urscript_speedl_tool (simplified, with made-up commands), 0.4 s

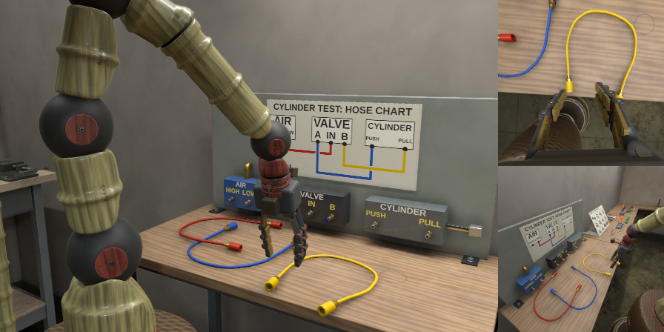R 77 404 953, 12 96 24, 89 0 -45, 64. Base. Camera 513, 0 21 98, 100 1 0

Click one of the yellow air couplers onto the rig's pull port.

speedl(in_tool([0.022, -0.052, 0.046, 0.06, -0.74, 0.01]), a=5)
rq_move(173)
set_base([0.000, 0.000, 0.000])
